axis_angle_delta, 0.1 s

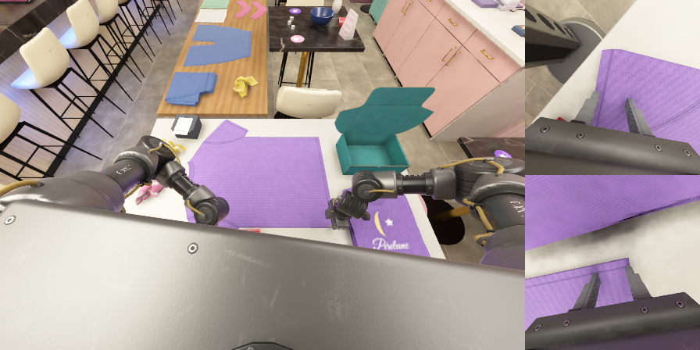R 333 -252 14, 0 0 -100, -99 -14 0, 46. L 175 191 15, 0 0 -100, 77 64 0, 46. Base. Head 8 62. Camera 113 9 768, 46 6 -88, 14 -99 0

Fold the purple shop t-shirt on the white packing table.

right position: 0.3 0.0 -0.2; gripper: 3.6
left position: 0.2 0.2 -0.1; rotation: 0.97 -0.01 -0.23 0.1; gripper: 3.6
base: 0.0 0.0 0.0
